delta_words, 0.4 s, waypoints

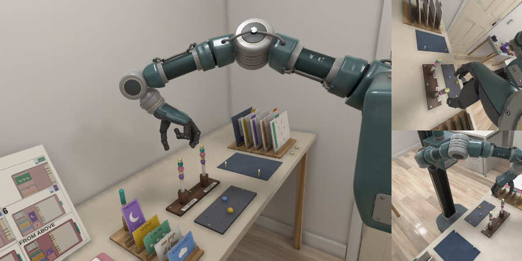R -71 274 693, -1 100 1, 98 1 21, 62, tips 15 8 124, 24 85 125, 6 86 126, -10 40 66, -21 39 60. Base. Camera 480, -3 32 95, 100 8 0

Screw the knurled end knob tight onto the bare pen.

R right 21 up 29 near 17 ccw 17 open 1t500500500i500500500m500500500r500500499l500500499 B500500500
